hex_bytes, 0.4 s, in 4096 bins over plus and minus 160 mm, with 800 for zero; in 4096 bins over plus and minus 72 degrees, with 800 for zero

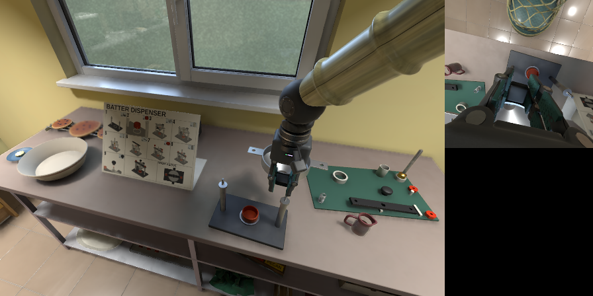R 155 417 371, 0 100 -1, -94 0 33, 31. Base. Camera 663, 0 63 78, 100 0 0

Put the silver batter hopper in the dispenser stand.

ADBAD99598007FC7E2FFB800800800
